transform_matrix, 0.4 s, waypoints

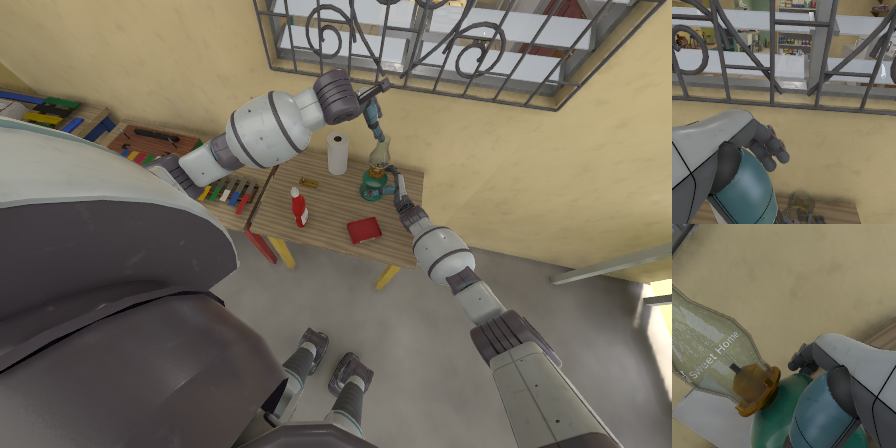R 723 209 84, 1 97 -26, 100 -2 -1, 119, tips 21 -23 146, 30 140 148, 6 140 149. L 699 231 354, 33 -44 -84, -80 -60 0, 76, tips 22 -10 153, 34 -106 154, 9 -107 154. Base. Camera 131 34 835, 39 24 -89, 52 -85 0
right matrix: 0.010 1.000 0.014 0.723 0.261 -0.016 0.965 0.209 0.965 -0.005 -0.262 0.084; gripper: 0.119; thumb: 0.021 -0.023 0.146; index: 0.030 0.140 0.148; middle: 0.006 0.140 0.149
left matrix: 0.501 -0.800 0.330 0.699 -0.669 -0.600 -0.439 0.231 0.549 -0.002 -0.836 0.354; gripper: 0.076; thumb: 0.022 -0.010 0.153; index: 0.034 -0.106 0.154; middle: 0.009 -0.107 0.154
base: 0.000 0.000 0.000

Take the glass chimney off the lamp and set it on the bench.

right matrix: 0.010 1.000 0.015 0.722 0.262 -0.017 0.965 0.209 0.965 -0.006 -0.262 0.084; thumb: 0.021 -0.018 0.149; index: 0.030 0.135 0.151; middle: 0.006 0.135 0.152
left matrix: 0.501 -0.800 0.330 0.700 -0.669 -0.600 -0.439 0.229 0.549 -0.001 -0.836 0.348; gripper: 0.069; thumb: 0.022 -0.014 0.153; index: 0.034 -0.102 0.154; middle: 0.009 -0.103 0.154
